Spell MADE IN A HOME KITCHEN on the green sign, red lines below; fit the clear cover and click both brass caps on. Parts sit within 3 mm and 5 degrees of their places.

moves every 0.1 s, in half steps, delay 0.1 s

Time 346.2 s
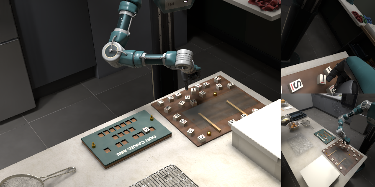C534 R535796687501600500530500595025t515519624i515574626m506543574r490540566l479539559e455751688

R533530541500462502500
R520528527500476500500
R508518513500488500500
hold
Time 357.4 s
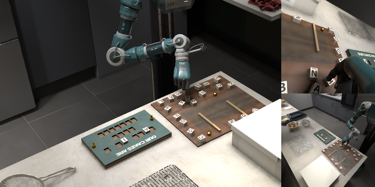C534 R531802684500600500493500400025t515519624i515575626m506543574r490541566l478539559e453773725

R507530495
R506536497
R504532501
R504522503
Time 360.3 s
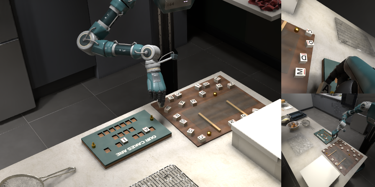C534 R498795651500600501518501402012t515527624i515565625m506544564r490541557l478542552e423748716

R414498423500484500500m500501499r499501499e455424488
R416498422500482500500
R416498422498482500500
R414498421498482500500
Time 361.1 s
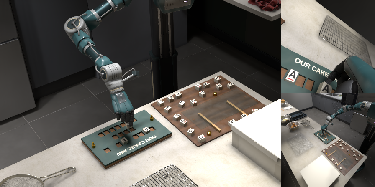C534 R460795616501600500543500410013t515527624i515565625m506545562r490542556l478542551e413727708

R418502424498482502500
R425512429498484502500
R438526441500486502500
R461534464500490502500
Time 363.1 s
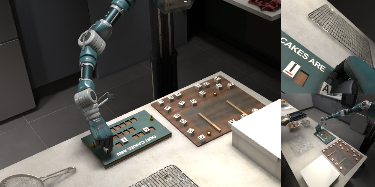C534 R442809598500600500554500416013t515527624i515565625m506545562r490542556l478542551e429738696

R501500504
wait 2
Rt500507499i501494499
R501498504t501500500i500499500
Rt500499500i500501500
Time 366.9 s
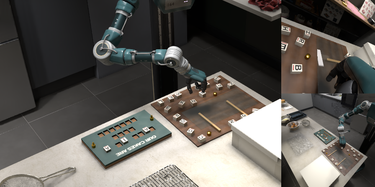C534 R547795674500600500600500509025t515519625i515574626m506543574r490540566l478540559e447753695

R593500572500472500500
R593500572500474500500
R593498570500474500500
R593500570500472500500
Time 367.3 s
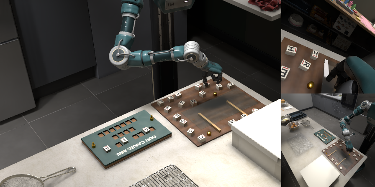C534 R564795686500600500597500526025t515519625i515574626m506543574r490540566l478540559e460757692

R591506569500472500500
R584518564500476500500
R571526554500480498500
R549530537500486498500
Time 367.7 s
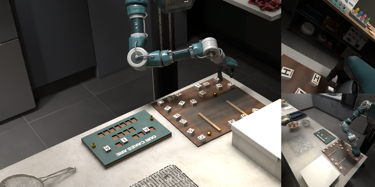C534 R583798700499600500590500545025t515519625i515574626m506543574r490540566l478540559e483760692

R529528522498492498500
R512518512498496500500
hold
hold
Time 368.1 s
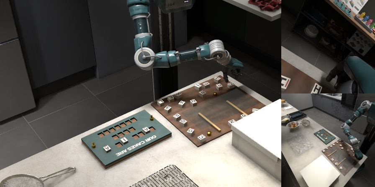C534 R587802703500600500588500548025t515519625i515574626m506543574r490540566l478540559e487761693

hold
R499508506
R501518508
R501528510
R501532510
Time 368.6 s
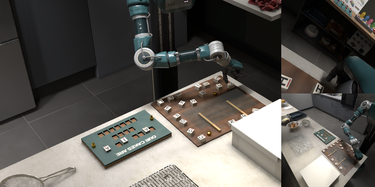C534 R587804704500600500588500548025t515519625i515574626m506543574r490540566l478540559e487762694

R501530508
R501524504
R502512502
hold
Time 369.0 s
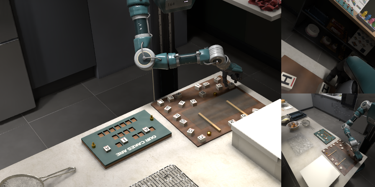C534 R587810705500600500588500548025t515519625i515574626m506543574r490540566l478540559e486763696

hold
Rt500503500i500496500
R502502502t500506500i500494500
Ri500494500
R502502502t500505500i500494500
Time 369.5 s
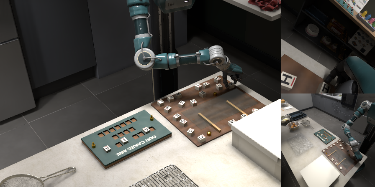C534 R587810705500600500588500548018t515524625i515570626m506543574r490540566l478540559e486763696

Rt500505500i500494500
Rt500505500i500494500
R500496502t500501499i500497499
R500492502t501506498i501493498m500500499r500500499
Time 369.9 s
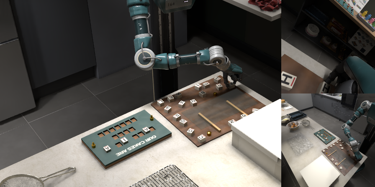C534 R587810705500600500588500548014t515526625i515566626m506543574r490540566l478540559e486763696

R500480502t501511497i502488496m500500497r500500497l500500497
R498464502500502500500t501514496i502487496l501500497
R488442496502504500500m500500497r500500497
R476430487502510500500m500500497r500500497l501501498
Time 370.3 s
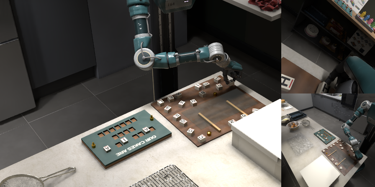C534 R586803704500600500588500547012t515527624i515565625m506543571r490540563l479540557e485762694

R448442469500520500500t501513497m500500497l501500498
R422466453500528500500m500500497r500500497l500500498
R405488444500532500500m500500497r500500497l500500498
R403496442500534500500
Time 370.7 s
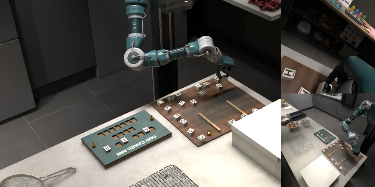C534 R572795695501600500595499531012t515527624i515565625m507543567r490540559l479540554e470760692

R403500442500534502500m500500497r500501497l500501498
R405502442500536502500
R407502443500536500500
R407502443500534500500m500501498r499501499l500501499
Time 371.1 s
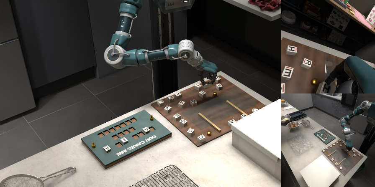C534 R552795683500600500600500506012t515527624i515565625m507543564r490541557l478541552e449756697

R405500442500534500500
R405500442500534500500
R405500442500534500500r500502499
R407500443500534502500
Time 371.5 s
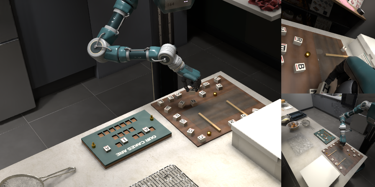C534 R532795671501600500598499482013t515527624i515565625m507544563r490542556l478542551e432748703

R407500443502534502500
R407500443500536500500
R405500440500536500500
R405500442500534500500
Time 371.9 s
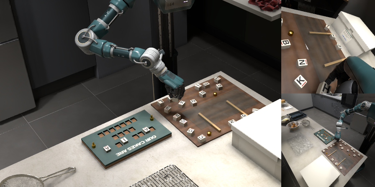C534 R512795659501600500591500458013t515527624i515565625m507544563r490543556l478542551e420739708

R405500442500534502500
R405500442500534502500
R407500443500534500500
R405498440500536500500
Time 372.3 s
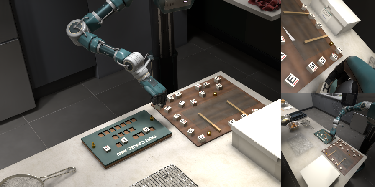C534 R493795646501600500578500438013t515527624i515565625m507544563r490543556l478542551e412729712

R405500442500536500500
R407504443500534502500
R416516450500530502500
R431526458498526502500
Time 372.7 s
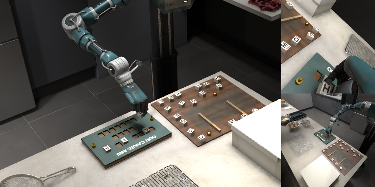C534 R473796635500600501561500421013t515527624i515565625m507544563r490543556l478542551e409724714

R457532474498516500500
R481530489500508500500
R496520499
hold
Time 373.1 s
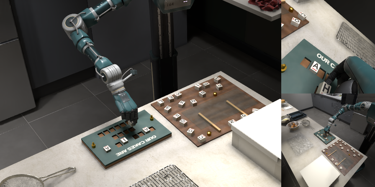C534 R467802631501600501555500416013t515527624i515565625m507544563r490543556l478542551e410726714

R502500502498500502500
hold
hold
R500500500
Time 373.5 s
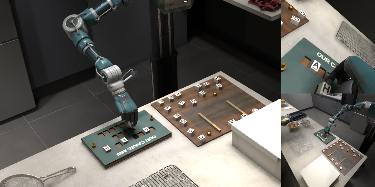C534 R467803631500600500555500416013t515527624i515565625m507544563r490543556l478542551e410727714

R498502498500502500500
R500508498
R502512500
R502514502
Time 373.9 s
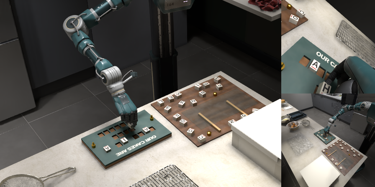C534 R467804630500600500554500416013t515527624i515565625m507544563r490543556l478542551e410727714

R502514502
R501514504
R501514504
R501512504
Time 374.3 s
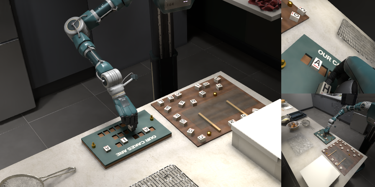C534 R467807630500600500554500416013t515527624i515565625m507544563r490543556l478542551e411730714

R502510502
R502506502
hold
hold
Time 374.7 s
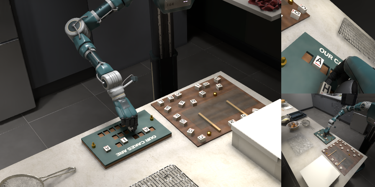C534 R467809630500600500554500416013t515527624i515564625m507544563r490543556l478542551e412731714

Rt501510498i501491498
R502496502t500503499i500497499
Rt500499500i500501500
R502494502t500499500i500501500
Rt500498500i500502500
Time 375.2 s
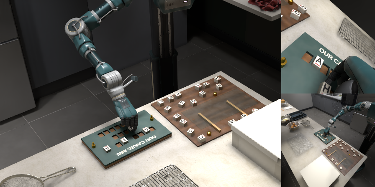C534 R467809630500600500554500416015t515525624i515566625m507544563r490543556l478542551e412731714

Rt500498500i500502500
R501496504t500494500i500506500m500500502r500499501l500499501
R501494504t500495500i500507500m500499506r500499502l500500503
R503484505m500498507r500498506l500499504
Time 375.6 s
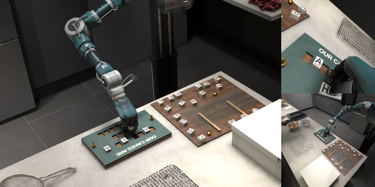C534 R467808630500600500554500416021t515521624i515570625m507544564r490543556l478541552e411730714

R508472503500502500500m500499507r500499504
R524452499500512500500m500500505r500499506l501497504
R547440496500524500500m500501504r500499505l501498503
R577454495500540500500l501499503
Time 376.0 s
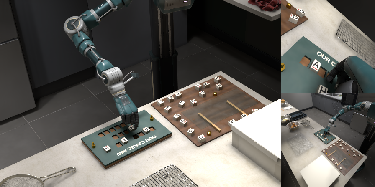C534 R469801629500600500549500413024t515519624i515574625m507543572r490541563l478539557e411729714

R600476492500552500500
R611492489500560500500r500500501l500500502
R613496485500562500500l500500501
R613498487500562500500
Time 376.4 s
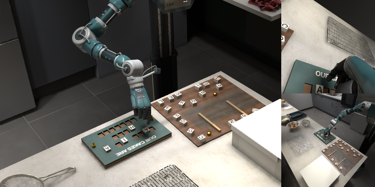C534 R489797627501600500515500401025t515519624i515574625m507544574r490540566l478539559e428749708

R613498487500560502500
R611500489500560502500
R611502489500560502500
R606508491500556502500e647522462
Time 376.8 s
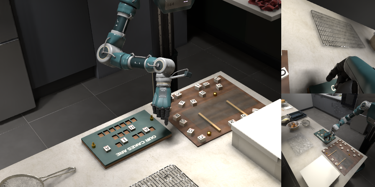C534 R511797624501600500472500404025t515519624i515574625m507544574r490540566l478539560e458762700

R596514491500550502500e632506468
R569520496500536500500
R540520500500522500500
R516514502
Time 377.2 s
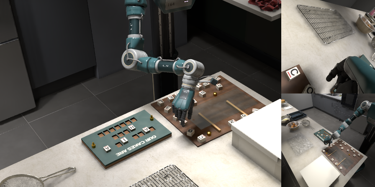C534 R528800622500600500444500417025t515519624i515574625m507544574r490540566l478539560e478763695

hold
hold
R504500503500500500500
hold
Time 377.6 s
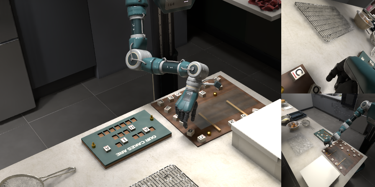C534 R529801622500600500442500419025t515519624i515574625m507544574r490540566l478539560e479763695

R502498502
hold
hold
hold
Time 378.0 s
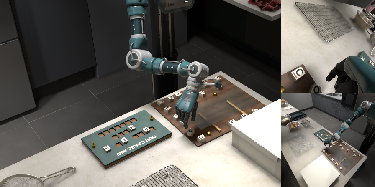C534 R529801622500600500442500419025t515519624i515574625m507544574r490540566l478539560e479763695

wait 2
R502508500
R504518499500498500500
R506532499
R506538499498498500500
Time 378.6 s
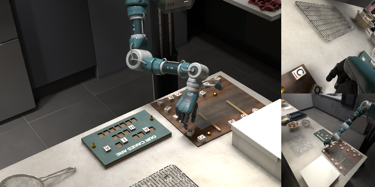C534 R529804621500600500443500418025t515519624i515574625m507544574r490540566l478539560e480763696

R506534501498498500500
R504524503
hold
hold
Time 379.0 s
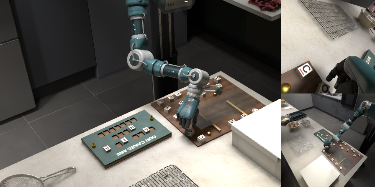C534 R530810621500600500443500418025t515519624i515574625m507544574r490540566l478539560e481764697

R502498502
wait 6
R502500502t500505500i500495500
hold
R502502502i500495500
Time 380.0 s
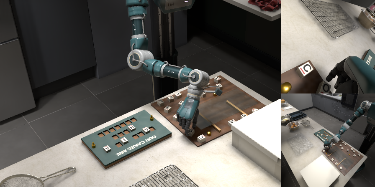C534 R530811621500600500443500418022t515521624i515572625m507544574r490540566l478539560e481764697

Rt500503500i500495500
Rt500503500i500495500
R501498504t500503500i500495500
R501494504t500504500i500494500
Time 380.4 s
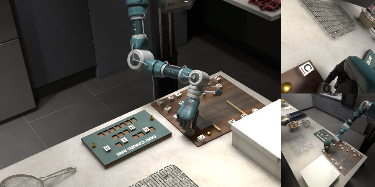C534 R530811621500600500443500418015t515525624i515567626m507544574r490540566l478539560e481764697

R502490502t500502500i500497499
R500480502t501507499i501492498m500500499r500500498l501500499
R498466502500498500500t501512497i502488496m500500497r500500497l501500497
R487444504500494500500t501513496
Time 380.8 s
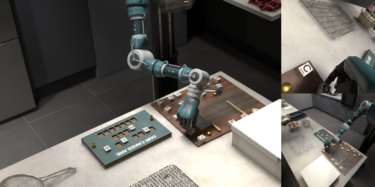C534 R530808621500600500443500418014t515525625i515565625m507544573r490540565l479539559e480764697

R471432506500486502500t501514496i502487496m500500497r500500497l501500497e453488487
R438446508500470502500m500500497r500500497l501501497
R408470509500454500500m500500497
R389490511502448500500m500500497r500500497l500500498
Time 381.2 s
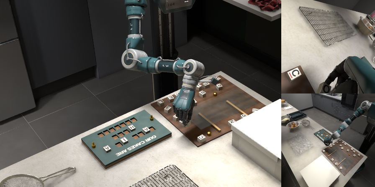C534 R522797622500600499456499410013t515526624i515564625m507544569r490540561l479539555e464762697

R389496513500446500500m500500497l500500498
R393500513500446500500m500500497r500501497l500500498
R393500513500444500500e361434539
R391500511500446500500m500500497l500501499e369416538
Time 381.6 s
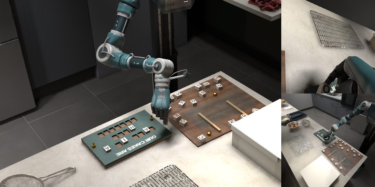C534 R501797624500600500488500401013t515526624i515564625m507544566r490540559l479540553e442757703

R390500509500446500500r499501499
R391500511500446500500
R391502511500446500500m500501499r500501499l500501499
R400508510500452500500
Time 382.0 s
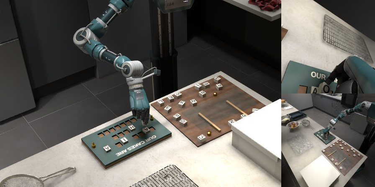C534 R476797626499600500532500405013t515526624i515564625m507544563r490542557l479541552e414733712

R414516506500460498500
R445524504500476498500r499501499
R473526502500488500500
R495518503
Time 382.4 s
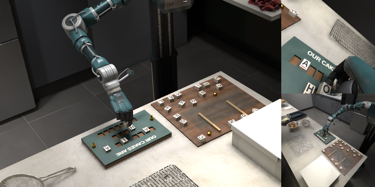C534 R462800626500600500553500415013t515526624i515564625m507545563r490542556l478541551e409725714

hold
hold
R501500504
hold
hold
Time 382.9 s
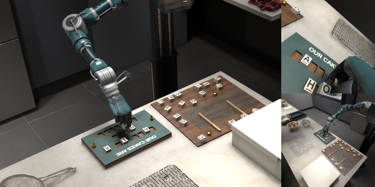C534 R461802627500600500554500416013t515526624i515564625m507545563r489543556l478541551e410726714

R504504501
R504508499
R504512499500498500500
R502514500
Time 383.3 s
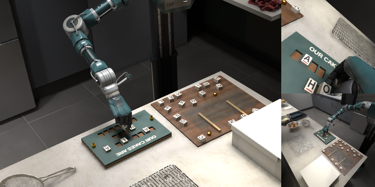C534 R461804626500600500555500416013t515526624i515564625m507545563r489543556l478541551e410727713

R502516502
R501514504
R501512504
R502512502
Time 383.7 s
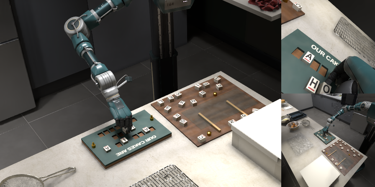C534 R461807626500600500555500417013t515526624i515564625m507545563r489543556l478541551e411729713

R502512502
R502510502
hold
hold
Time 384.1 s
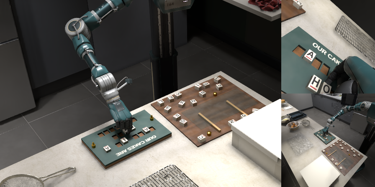C534 R461809626500600500555500417013t515526624i515564625m507545563r489543556l478541551e412731713

Rt500510498i501490498
Rt500503499i500497499
R502498502t500499500i500501500
R502498502t500499500i500501500
R502496502t500498500i500502500
Rt500498500i500502500
R503494505t500497500i500503500
